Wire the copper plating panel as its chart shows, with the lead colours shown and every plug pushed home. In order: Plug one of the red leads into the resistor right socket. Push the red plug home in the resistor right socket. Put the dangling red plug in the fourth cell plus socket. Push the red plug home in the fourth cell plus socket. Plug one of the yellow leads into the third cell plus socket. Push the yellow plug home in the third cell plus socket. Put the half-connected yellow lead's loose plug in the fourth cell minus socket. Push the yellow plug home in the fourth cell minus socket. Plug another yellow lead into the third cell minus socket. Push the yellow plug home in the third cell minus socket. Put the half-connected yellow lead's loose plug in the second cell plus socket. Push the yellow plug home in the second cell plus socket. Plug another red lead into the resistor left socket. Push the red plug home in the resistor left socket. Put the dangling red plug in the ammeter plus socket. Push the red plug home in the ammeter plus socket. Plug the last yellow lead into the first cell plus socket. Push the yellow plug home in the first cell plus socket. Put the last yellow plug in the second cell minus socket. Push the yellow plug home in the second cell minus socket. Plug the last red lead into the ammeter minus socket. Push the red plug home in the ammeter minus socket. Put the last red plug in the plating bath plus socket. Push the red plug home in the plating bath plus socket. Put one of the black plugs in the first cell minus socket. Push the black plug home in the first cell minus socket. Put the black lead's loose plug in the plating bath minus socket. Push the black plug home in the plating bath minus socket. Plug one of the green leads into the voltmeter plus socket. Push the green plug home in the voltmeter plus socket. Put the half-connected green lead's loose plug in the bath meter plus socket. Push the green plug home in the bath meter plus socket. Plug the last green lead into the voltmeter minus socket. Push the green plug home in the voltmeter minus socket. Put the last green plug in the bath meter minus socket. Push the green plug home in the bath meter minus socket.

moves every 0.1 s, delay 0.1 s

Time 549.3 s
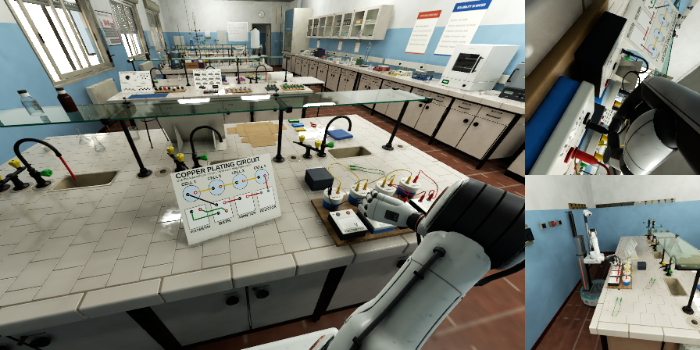C536 R614654409515532593401498516000t522557655i526575657m510564589r486561580l469560572e575559299

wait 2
Rt504509495i502491495m500500501
Rt503501497i501499497m499499506r500498503l501498503
Rt503491499i499509499r500498505l502496506
Rt502487501i498514500m500499512r500499509l501497510
Rt501487501i498514501m500500506r500499506
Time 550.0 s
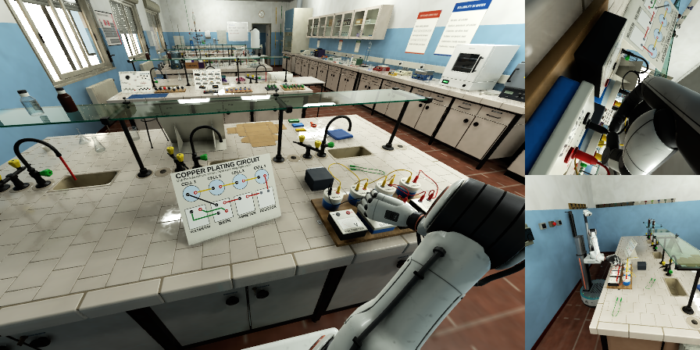C536 R614654409515532593401498516005t524547654i525586656m509562600r486559588l470556581e575559299

Rt500494501i499507501m500500503l500499505
Ri500501500m500500503r500500503l500500502
Rm500499505r500500503l501500502
R499498497m500500503r500500503
